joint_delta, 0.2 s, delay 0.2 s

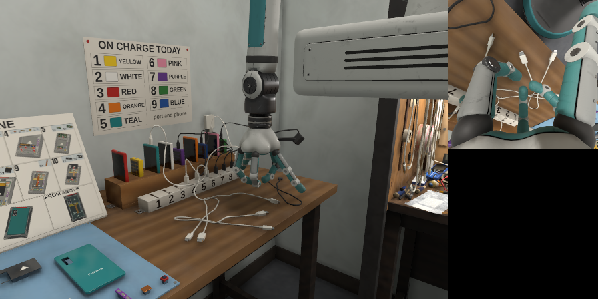R joints 8 45 132 -3 3 -82, 396 -48 87, 0 0 -100, 22 97 0, 20, tips 0 -18 133, 110 -35 132, 11 14 132, -11 15 133, -113 -36 129. Torso joints 851. Base. Camera -31 560 354, 65 -72 -23, -74 -67 -1

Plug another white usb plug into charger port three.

R486502491511510208499t500500500i503499497m499500500r500500500l500500500 B500500500
